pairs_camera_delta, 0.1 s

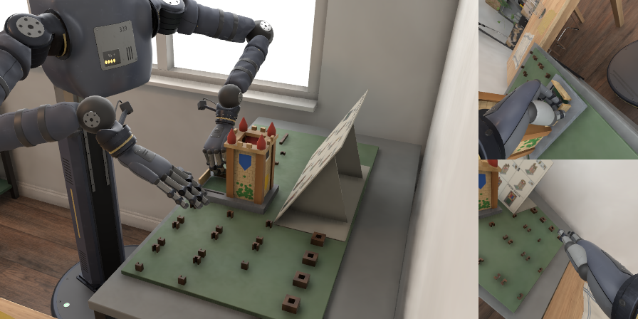R -171 87 1019, -1 88 48, 98 9 -15, 29, tips 56 104 74, 27 143 97, 4 154 102, -17 145 98, -40 123 86. L -62 30 1458, 17 88 44, 54 -46 71, 1, tips 15 -39 125, 21 -56 127, 4 -54 125, -12 -49 122, -28 -49 109. Base. Camera 784, 2 -88 -48

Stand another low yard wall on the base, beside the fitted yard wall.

R: position x=+0 y=+0 z=+0 grip=+1 thumb thumb_x=+0 thumb_y=+0 thumb_z=+0 middle middle_x=+0 middle_y=+0 middle_z=+0 ring ring_x=+0 ring_y=+0 ring_z=+0 little little_x=+0 little_y=-1 little_z=+1 | L: position x=+0 y=+0 z=+0 rotation rx=+0.0 ry=+0.0 rz=+0.0 grip=-1 thumb thumb_x=+0 thumb_y=-9 thumb_z=-3 index index_x=+0 index_y=+6 index_z=-2 middle middle_x=+0 middle_y=+1 middle_z=+0 ring ring_x=+0 ring_y=+2 ring_z=-1
